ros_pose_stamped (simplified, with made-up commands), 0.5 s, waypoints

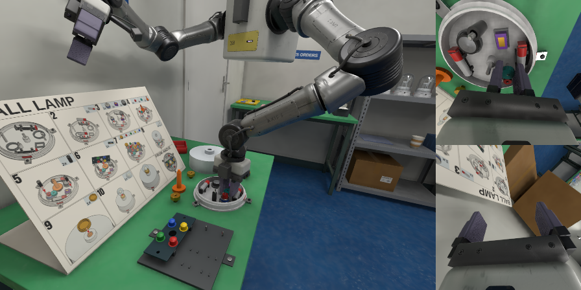R 661 185 403, 35 55 -76, -24 83 50, 94. L 336 352 38, 0 0 -100, -41 91 0, 22. Base. Camera 655 778 380, -49 -79 -36, -86 51 7
right_pose: {position: {x: 0.6614, y: 0.1853, z: 0.4026}, orientation: {x: -0.066, y: 0.936, z: 0.280, w: 0.204}}
right_gripper: {position: 0.0940}
left_pose: {position: {x: 0.3362, y: 0.3518, z: 0.0378}, orientation: {x: -0.210, y: 0.978, z: -0.002, w: 0.001}}
left_gripper: {position: 0.0224}
base: {forward: 0.0000, left: 0.0000, turn_left: 0.000}

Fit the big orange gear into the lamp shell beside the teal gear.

left_pose: {position: {x: 0.3361, y: 0.3517, z: 0.0453}, orientation: {x: -0.210, y: 0.978, z: -0.001, w: 0.002}}
left_gripper: {position: 0.0374}
